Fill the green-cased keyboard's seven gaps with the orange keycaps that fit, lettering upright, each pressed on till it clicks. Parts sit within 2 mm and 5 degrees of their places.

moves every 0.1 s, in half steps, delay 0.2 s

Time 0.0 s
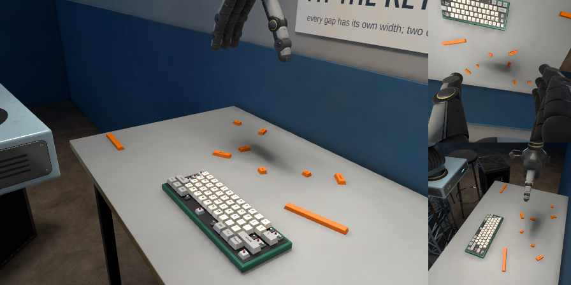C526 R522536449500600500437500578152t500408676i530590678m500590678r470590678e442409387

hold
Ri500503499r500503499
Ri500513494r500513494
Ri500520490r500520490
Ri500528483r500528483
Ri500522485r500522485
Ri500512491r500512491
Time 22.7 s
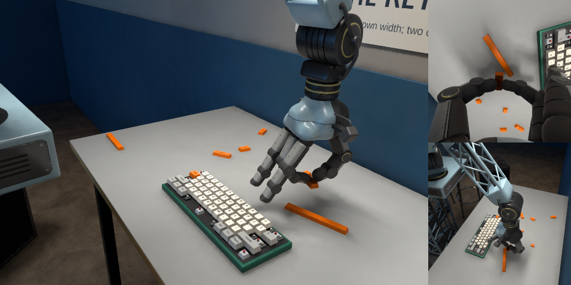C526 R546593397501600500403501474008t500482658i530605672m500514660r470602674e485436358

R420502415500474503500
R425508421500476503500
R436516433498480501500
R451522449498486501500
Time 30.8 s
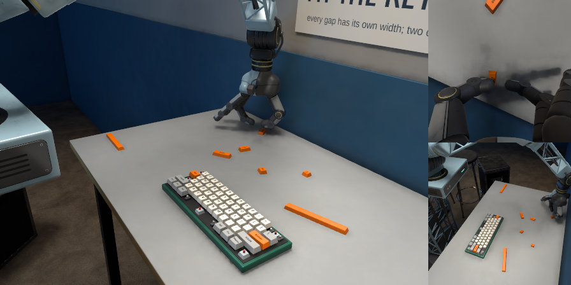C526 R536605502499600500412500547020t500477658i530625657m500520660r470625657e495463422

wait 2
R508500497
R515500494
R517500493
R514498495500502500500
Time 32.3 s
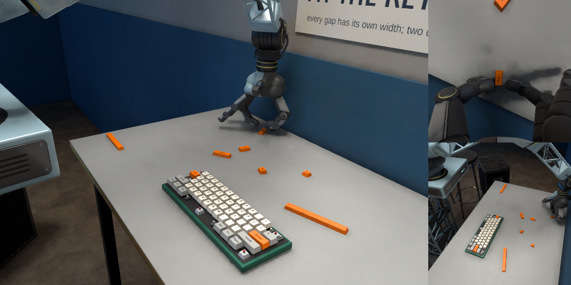C526 R539606501500600500412500547020t500477658i530625657m500520660r470625657e497465421

R499516498
R500510500
hold
R500504500
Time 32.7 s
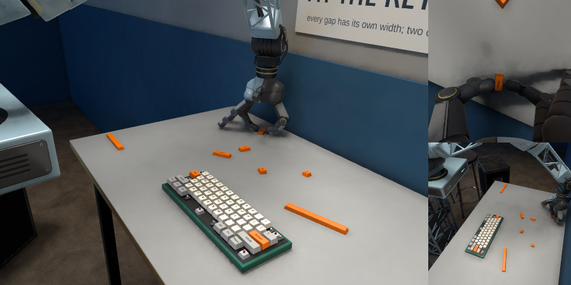C526 R539610501500600500412500547020t500478658i530625657m500520660r470625657e498467422

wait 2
R500496500t500503500m500497500
R500488500t500504500m500495500
Rt500505500
R500494500t500504500m500495500
Rt500503500m500495500
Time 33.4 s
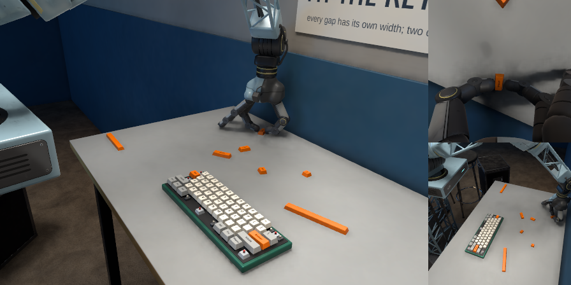C526 R539610501500600500412500547017t500479658i530625657m500519660r470625657e497467422

Rt500503500m500495500
Rt500499500m500499500
Rt500501499i500498502m500497498r500498502
Rt500503497i500494505m500494496r500493506
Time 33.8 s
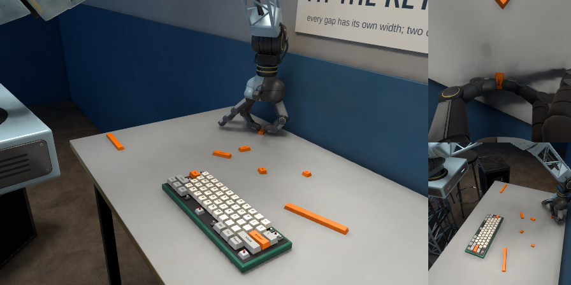C526 R539609501500600500412500547008t500483658i530625657m500513661r470625657e497466422

Ri500493506
R499498498t500505498i500493506m500493497r500492506
R500486493500498500500t500505498i500492506r500492506
R498474484500496500500i500492506r500492506
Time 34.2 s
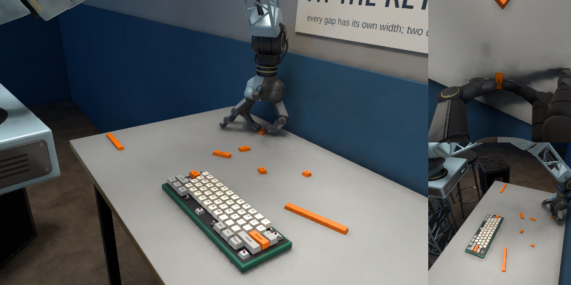C526 R539609501500600500412500547008t500482658i530620661m500513660r470620661e497466422

R496466464500492500500i500492506m500493496r500492505
R494468440500486500500i500492505r500492505
R493468416500480500500i500493504r500492505
R491472400500476500500i500497502r500492505
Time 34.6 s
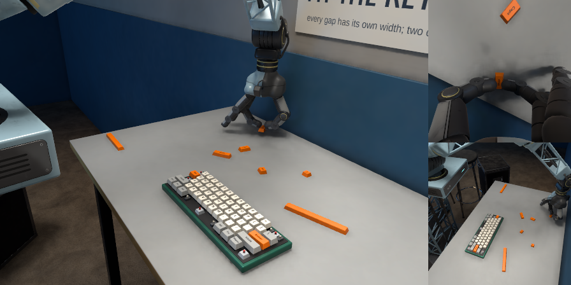C526 R539604497500600500410500544007t500483658i530612667m500513660r470611668e496462418

R489474389500474500500i500495503r500492504
R488478382500474503500
R489480377500472503500i500497501r500496502
R489484377498472501500i500498501r500496502
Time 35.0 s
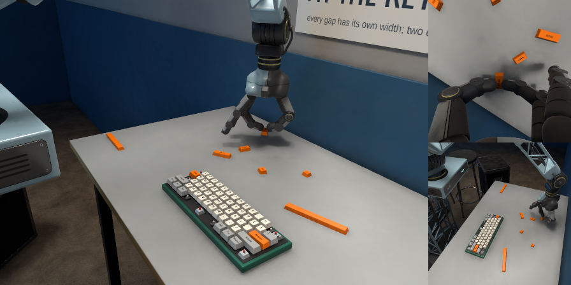C526 R537597474501600500403501526007t500483658i530604672m500513660r470599674e494451403

R488486378498472501500i500498501
R487488381500472500500i500496502
R489490377500472500500
R489490377498472501500
